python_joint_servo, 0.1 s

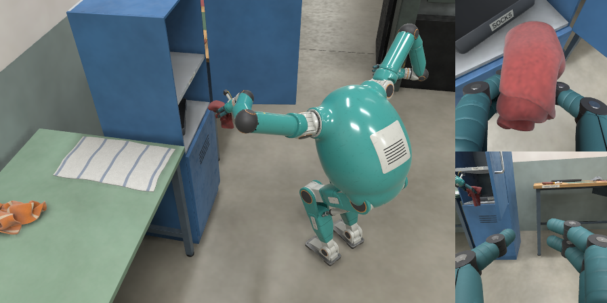R joints 19 133 -86 110 59 112 98, 297 -473 840, 73 69 0, 69 -73 1, 38, tips 0 -28 146, 12 27 147, -12 27 147. L joints 76 125 -41 137 -118 49 -15, 528 382 833, 72 11 -68, 14 -99 -1, 20, tips 0 21 146, 12 -13 148, -12 -20 147. Torso joints 239. Base. Camera -988 1327 2128, 64 -40 -66, -57 -82 -5
right.servo_j([0.333, 2.321, -1.493, 1.928, 1.037, 1.963, 1.710])
right.gripper.move(0.038)
right.move_thumb(0.000, -0.028, 0.146)
right.move_index(0.012, 0.027, 0.147)
right.move_middle(-0.012, 0.027, 0.147)
left.servo_j([1.320, 2.183, -0.716, 2.384, -2.054, 0.848, -0.262])
left.gripper.move(0.020)
left.move_thumb(0.000, 0.021, 0.146)
left.move_index(0.012, -0.013, 0.148)
left.move_middle(-0.012, -0.020, 0.147)
torso.move(0.239)
base.move(0.000, 0.000, 0.000)

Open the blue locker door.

right.servo_j([0.333, 2.321, -1.493, 1.928, 1.037, 1.962, 1.710])
right.gripper.move(0.039)
right.move_middle(-0.012, 0.027, 0.146)
left.servo_j([1.322, 2.280, -0.828, 2.362, -2.139, 0.716, -0.205])
left.gripper.move(0.017)
left.move_thumb(0.000, 0.019, 0.145)
left.move_index(0.012, -0.011, 0.147)
left.move_middle(-0.012, -0.019, 0.146)
